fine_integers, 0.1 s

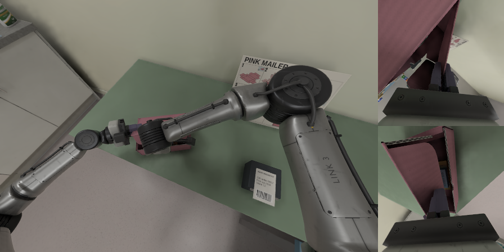R 413 97 138, 34 4 -94, -93 -10 -34, 0. L 464 207 136, 37 -90 -22, 56 3 83, 6. Base. Head 0 62. Camera 225 0 606, 47 0 -88, 0 -100 0
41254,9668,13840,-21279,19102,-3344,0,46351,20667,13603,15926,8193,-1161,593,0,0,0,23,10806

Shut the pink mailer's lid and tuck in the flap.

40958,9568,11741,-21307,19115,-3335,0,45533,20466,12357,15955,7189,-211,392,-1,-2,1,50,10804
